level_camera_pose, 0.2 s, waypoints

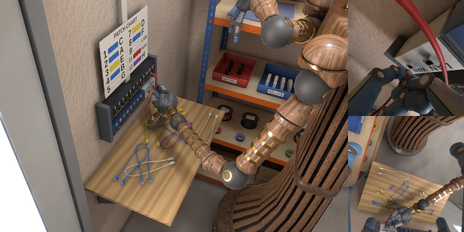R 384 662 1340, 13 97 -21, -71 -5 -70, 195, tips 0 -110 179, 109 0 179, 0 109 179, -109 0 179. L -36 1040 1396, -39 -1 92, -92 -3 -39, 0, tips 0 -20 149, 12 -3 181, 0 24 107, -14 -1 182. Base. Camera 1254, 3 66 75, 100 -5 0
R596665585513597479429495430195t500500500i500500500m500500500r500500500 L491760599461499592408497461000t500500500i500500500m500500500r500500500 B500500500

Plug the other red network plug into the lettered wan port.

L492760600451499587413497451000t500494494i489500494m500502506r512500494
